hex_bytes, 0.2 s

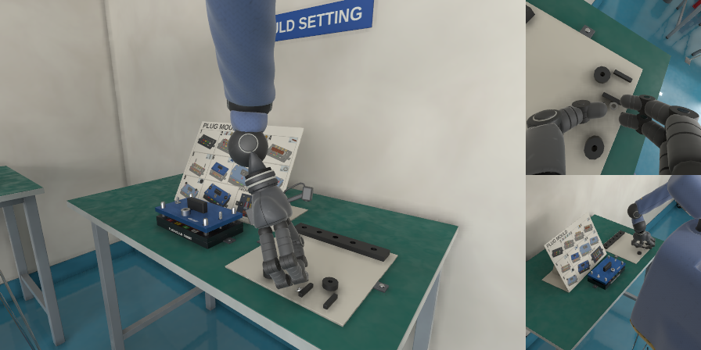R 65 328 491, 35 88 -31, -30 -21 -93, 18, tips 0 -21 159, 15 19 161, -15 20 160. Base. Camera 1136, 0 26 97, 100 1 0

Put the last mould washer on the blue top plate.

804806832800824803E24800800800800800800800800800800800800
